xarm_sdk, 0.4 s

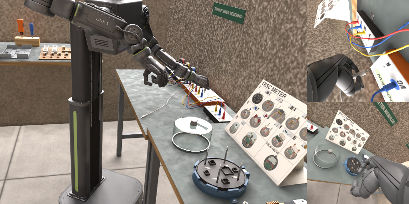R 396 -342 352, 0 0 -100, 98 17 0, 12, tips 14 22 91, 14 57 92, 5 37 62, -8 34 55, -18 33 50. L 468 410 114, 41 73 -54, -88 47 -4, 1, tips 13 -28 90, 16 -46 91, 5 -38 53, -8 -36 47, -18 -35 43. Base. Camera 717 -1281 731, -30 87 -40, 93 36 8
right.set_servo_cartesian([396.1, -342.0, 351.9, 179.7, 0.0, 100.0])
right.set_gripper_position(127)
right.move_thumb(14.3, 22.1, 90.7)
right.move_index(14.3, 56.7, 91.8)
right.move_middle(5.4, 36.7, 62.2)
right.move_ring(-8.0, 33.5, 55.4)
right.move_little(-17.9, 32.6, 50.0)
left.set_servo_cartesian([468.2, 410.3, 113.8, -176.1, 57.0, -114.6])
left.set_gripper_position(11)
left.move_thumb(13.2, -28.5, 90.0)
left.move_index(15.9, -46.3, 91.5)
left.move_middle(5.1, -38.0, 52.8)
left.move_ring(-8.4, -35.6, 47.0)
left.move_little(-18.2, -34.7, 42.8)
base.move(0.0, 0.0, 0.0)

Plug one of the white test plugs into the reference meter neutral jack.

right.set_servo_cartesian([396.2, -342.2, 351.8, 179.7, 0.0, 100.0])
right.set_gripper_position(124)
right.move_thumb(14.3, 21.4, 90.6)
right.move_index(14.9, 56.7, 91.7)
right.move_middle(5.4, 36.8, 62.3)
right.move_little(-17.8, 32.6, 50.1)
left.set_servo_cartesian([472.0, 415.4, 78.5, -175.6, 58.9, -115.4])
left.set_gripper_position(0)
left.move_thumb(16.9, -45.2, 81.0)
left.move_index(18.5, -31.8, 81.3)
left.move_middle(5.1, -38.0, 52.7)
left.move_ring(-8.8, -35.1, 47.5)
left.move_little(-17.6, -33.9, 43.5)
